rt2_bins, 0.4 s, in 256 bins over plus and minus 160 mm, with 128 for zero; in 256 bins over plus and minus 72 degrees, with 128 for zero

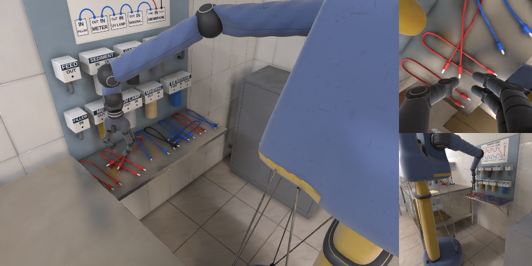R 787 262 875, 0 0 -100, -74 -67 0, 24, tips 0 -24 177, 15 23 178, -15 23 178. Base. Camera -124 678 1644, 58 -58 -57, -69 -73 4

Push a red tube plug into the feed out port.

0 134 130 107 131 135 128 216 128 129 128 128 127 128 128 127 128 128 128 128
